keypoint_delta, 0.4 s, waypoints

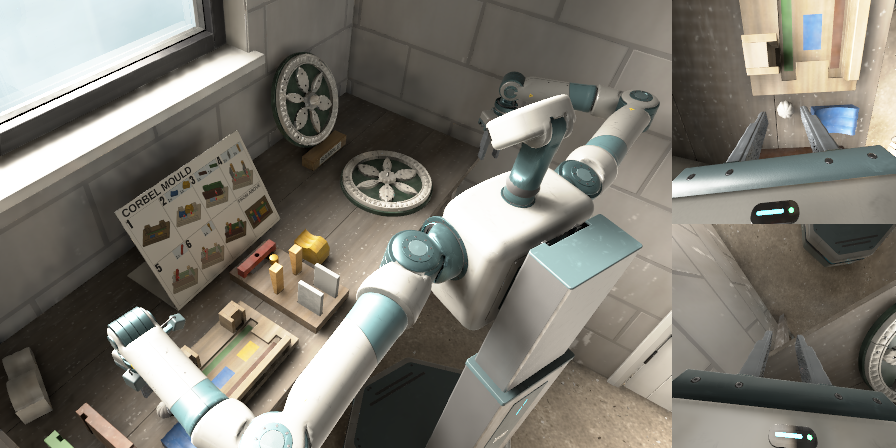R 589 1028 1385, 0 100 0, -97 0 -26, 41. L -302 1059 502, 0 100 1, 87 0 -49, 58. Base. Camera 1116, 5 71 70, 100 -7 0

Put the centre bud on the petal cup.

R500500500 L502540498499500499499499499 B500500500
